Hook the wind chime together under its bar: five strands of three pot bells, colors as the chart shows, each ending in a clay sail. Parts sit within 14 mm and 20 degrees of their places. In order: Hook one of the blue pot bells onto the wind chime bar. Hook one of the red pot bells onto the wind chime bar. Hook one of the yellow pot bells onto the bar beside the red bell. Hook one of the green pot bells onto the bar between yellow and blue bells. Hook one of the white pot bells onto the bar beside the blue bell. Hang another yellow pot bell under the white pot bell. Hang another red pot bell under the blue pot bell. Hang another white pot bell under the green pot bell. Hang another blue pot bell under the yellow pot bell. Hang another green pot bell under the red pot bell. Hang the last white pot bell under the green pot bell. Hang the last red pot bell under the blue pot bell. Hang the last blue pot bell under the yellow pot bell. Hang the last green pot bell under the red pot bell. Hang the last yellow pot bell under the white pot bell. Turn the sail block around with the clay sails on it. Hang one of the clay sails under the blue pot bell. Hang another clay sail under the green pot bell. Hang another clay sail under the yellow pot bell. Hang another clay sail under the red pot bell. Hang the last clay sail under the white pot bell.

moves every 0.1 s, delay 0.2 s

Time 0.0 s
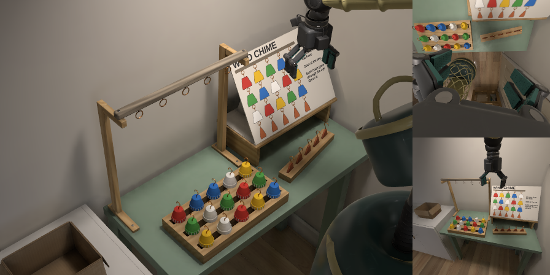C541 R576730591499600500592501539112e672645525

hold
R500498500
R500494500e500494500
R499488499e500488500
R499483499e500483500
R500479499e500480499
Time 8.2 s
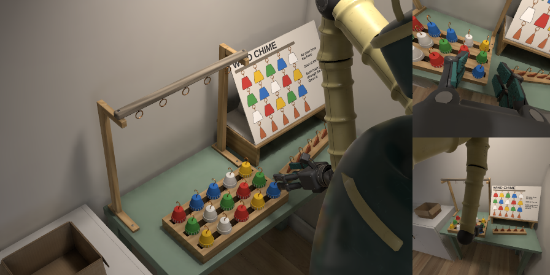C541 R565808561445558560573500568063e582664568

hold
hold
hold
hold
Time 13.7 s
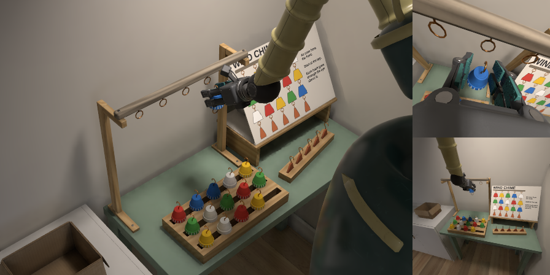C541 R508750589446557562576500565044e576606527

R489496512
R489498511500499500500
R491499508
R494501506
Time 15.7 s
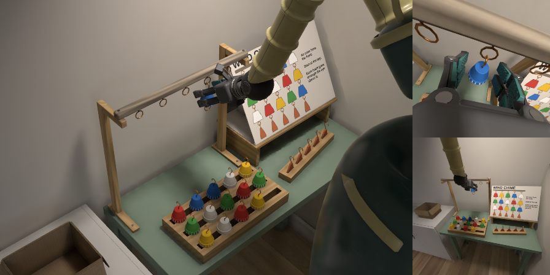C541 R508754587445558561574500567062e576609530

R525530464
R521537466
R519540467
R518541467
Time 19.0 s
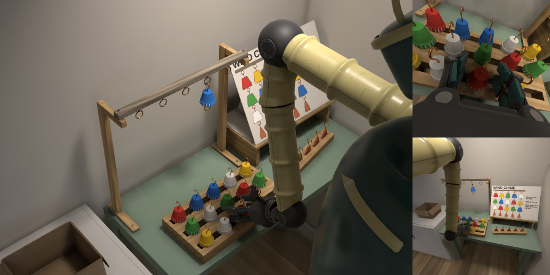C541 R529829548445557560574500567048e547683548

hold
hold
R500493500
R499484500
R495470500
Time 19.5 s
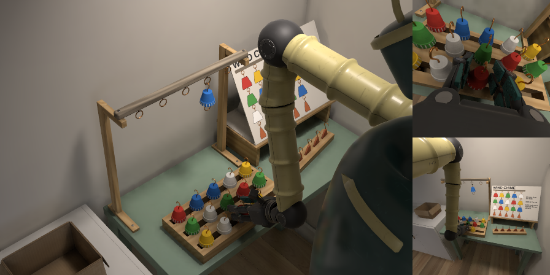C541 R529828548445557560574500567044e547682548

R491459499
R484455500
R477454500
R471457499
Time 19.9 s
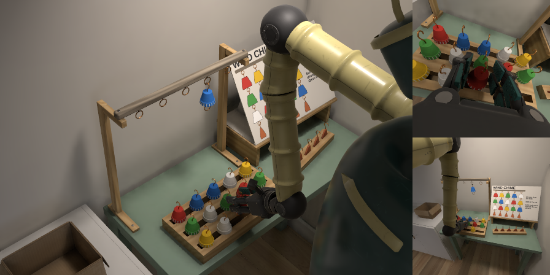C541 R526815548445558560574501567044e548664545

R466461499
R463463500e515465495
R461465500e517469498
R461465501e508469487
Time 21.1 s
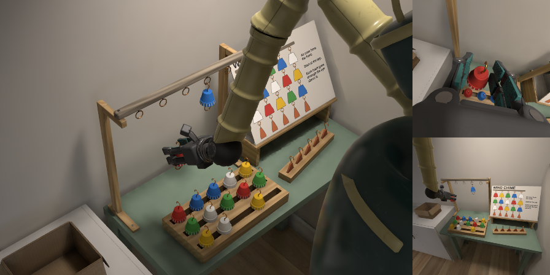C541 R478766548445558560574500567044e555622524

R468467502e509491501
R478476505e507494500
R487485504e502496497
R493492500e501498498
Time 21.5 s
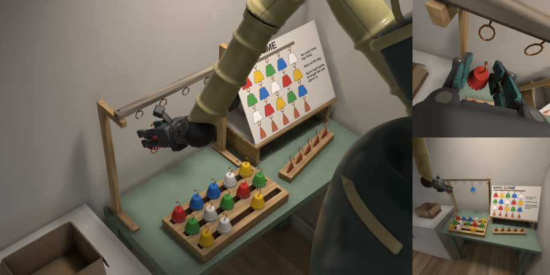C541 R462751548445558560574500567044e558616521

hold
hold
hold
hold
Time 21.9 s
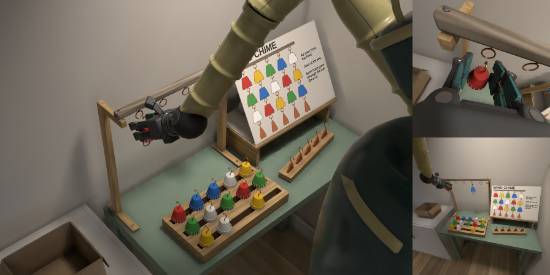C541 R460748549445558560574500567044e558616520

hold
hold
hold
R501500500
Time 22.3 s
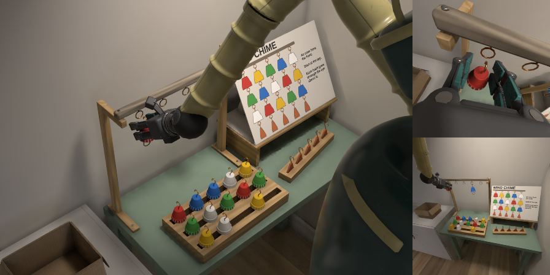C541 R460748549445558560574501567044e558616520

hold
hold
hold
R496501505501501500500
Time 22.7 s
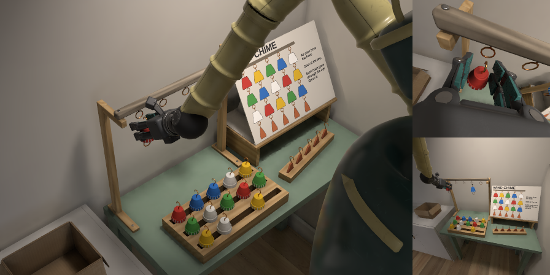C541 R460748549445558560574501567044e558616520

R492501511
R491501511
R492500509
R495501506
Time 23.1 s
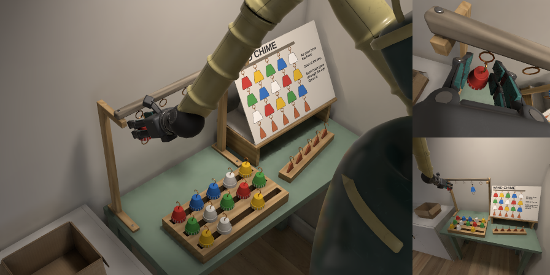C541 R457749553445557561574500567044e556617520

R496502504
R498505502
R499507500
R500507499
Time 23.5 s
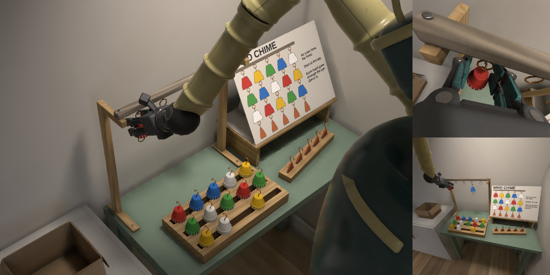C541 R456750555445557561575500567044e555619521

R500505500500500500518
hold
hold
R501500499
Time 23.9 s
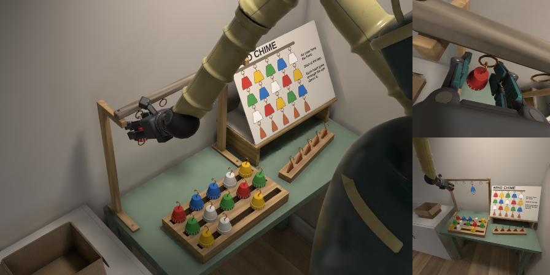C541 R455752555445557561574500567062e554621522

hold
hold
hold
R505500494
R512500487
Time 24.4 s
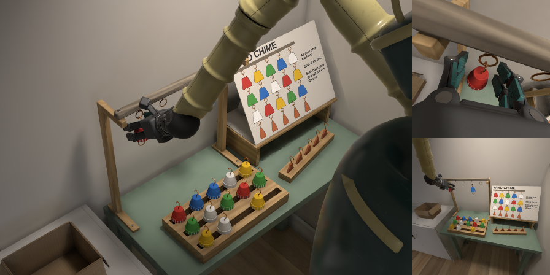C541 R456752555445557561574500567062e554621522

R522504477
R531510470e503497500
R534521470e498505504
R534531473e492514507
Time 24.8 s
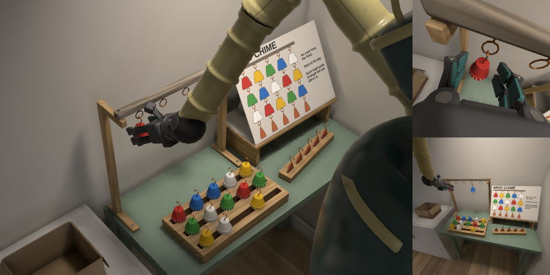C541 R465755545445557561574500567063e556619521

R533537476e488522509
R532540478e491533523
R532540479e495541532
R532541480e490541523
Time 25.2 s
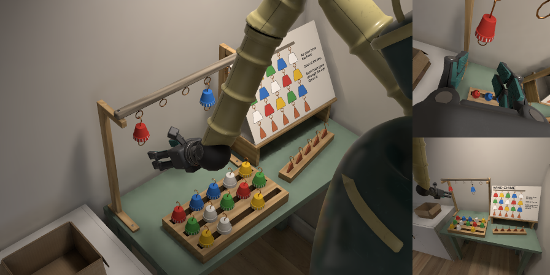C541 R478768535445557561574500567063e552629528

R533541479e484539512
R531540478e484541510
R531541478e493552523
R532540480e494555522
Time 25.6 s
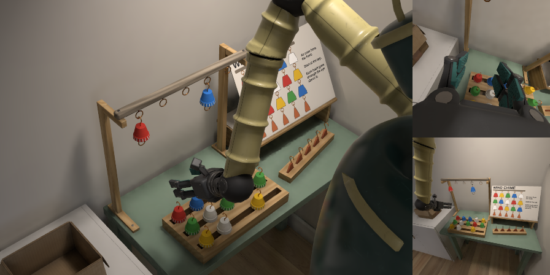C541 R492786526445557561574500567063e547647535

R532539482e488549509
R528536481e493551511
R520526484e505546519
R513516491e506530514
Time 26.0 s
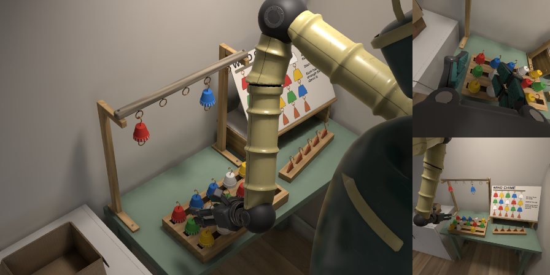C541 R507805516445557561574500567063e544670543

R507508497
hold
hold
hold
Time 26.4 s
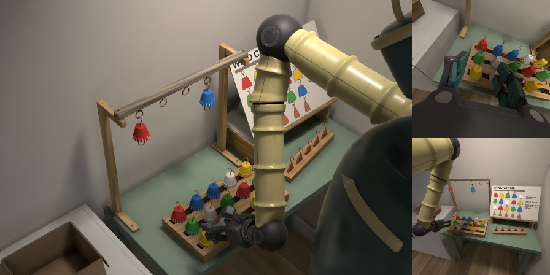C541 R511810514445557561574500567063e545678546

hold
R501500501
R501500501
R501500501
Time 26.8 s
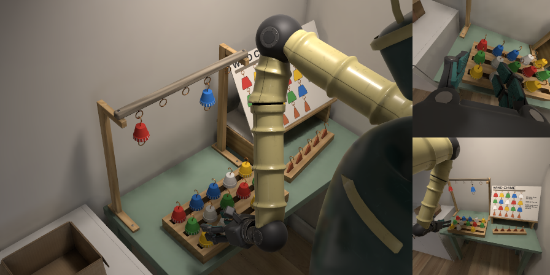C541 R510810514445557561574500567063e545678546

hold
hold
hold
hold
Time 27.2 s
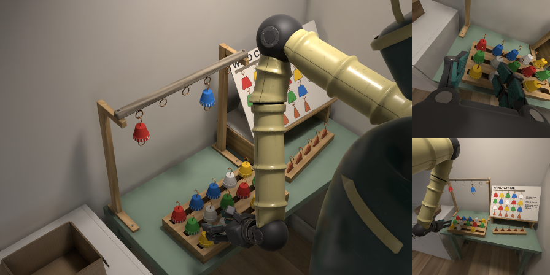C541 R511810514445557561574499567063e546678546

R497505502
R494512506
R490523510499499500500
R486532513
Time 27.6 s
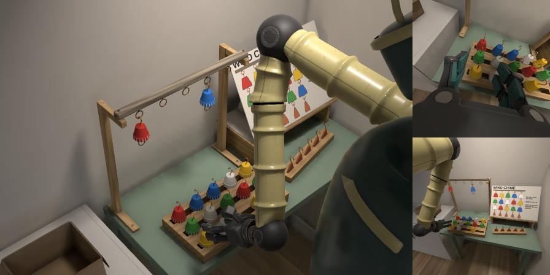C541 R510812515446557561575499567062e545680546

R486532514
R488527512
R492519508
R495512505
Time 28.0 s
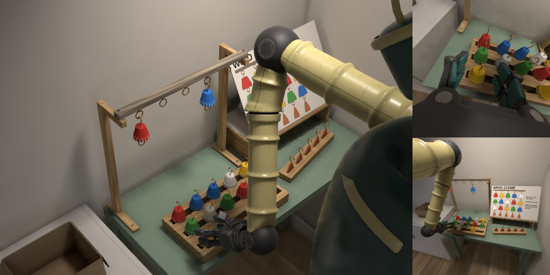C541 R504826521445558561574500567063e544689547

R497506503
R498504501
hold
hold
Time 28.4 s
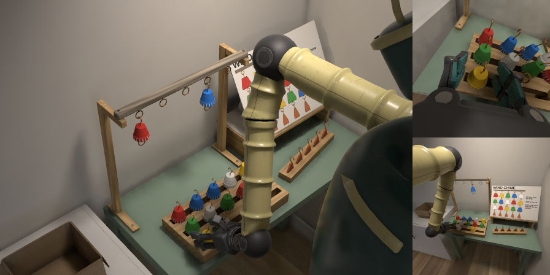C541 R502829523445558560574500567063e544692546

R500500500500500500473
hold
hold
hold
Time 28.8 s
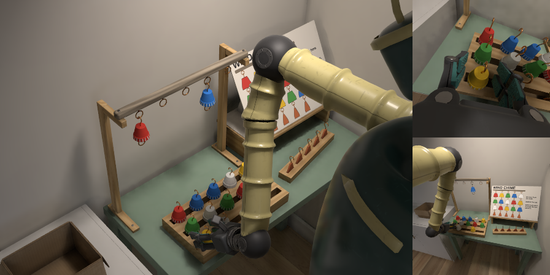C541 R502830523445558560574500567049e544693546

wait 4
R500499499
hold
hold
hold
R499493500
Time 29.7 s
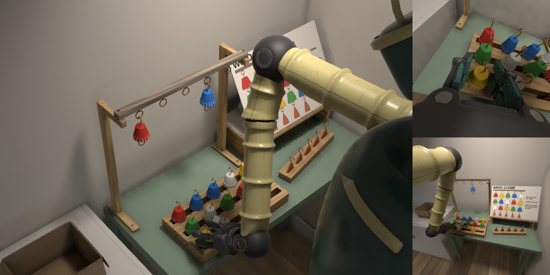C541 R502829523445558560574500567044e544692546

R499484500
R498471503e507475504
R497460506
R494454510
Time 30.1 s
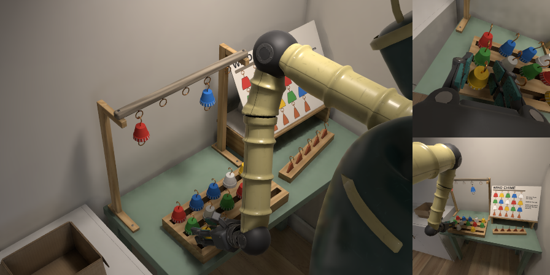C541 R501820524445558560574500567044e545686547

R491453514
R488453518
R486455521e521453503
R484457523e522457502
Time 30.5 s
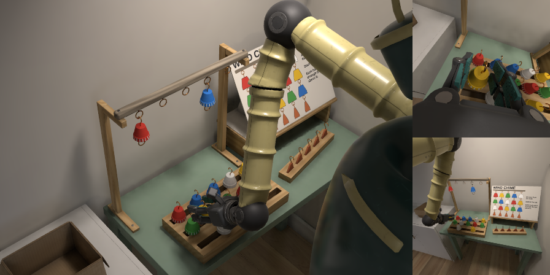C541 R498802529445558560574500567044e552664548

R483458525e522458500
R483459526e522460498
R483459526e522461496
R483458526e522464495
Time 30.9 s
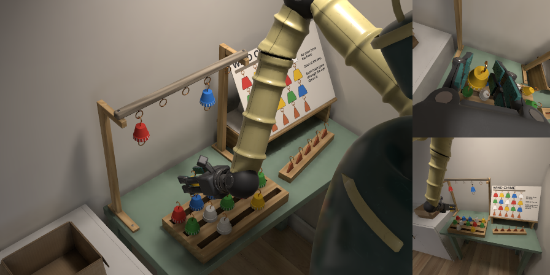C541 R491783540445558560574500567044e561645548

R483458526e522466494
R483458527e521468493
R482459526e518470491
R481462525500501500500e514474490
